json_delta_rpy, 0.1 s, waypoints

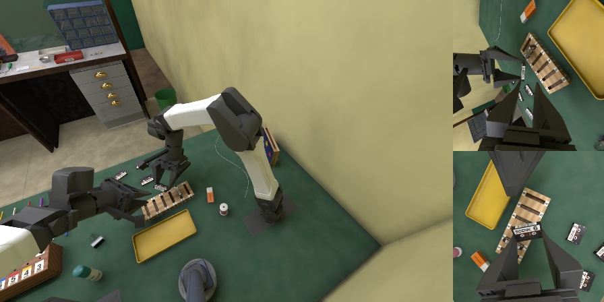R 305 -7 77, -27 37 -89, 78 63 3, 49. L 256 51 118, 40 -59 -70, -35 61 -71, 28. Camera -92 -38 642, 57 -32 -76, -49 -87 0

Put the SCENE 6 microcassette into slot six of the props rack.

{"right": {"position": {"x": -11.8, "y": 7.8, "z": 2.6}, "rotation": {"roll": 1.5, "pitch": 3.2, "yaw": -4.6}, "grip": 0.52}, "left": {"position": {"x": 4.2, "y": -6.2, "z": -5.8}, "rotation": {"roll": -4.8, "pitch": -0.7, "yaw": 2.6}}}
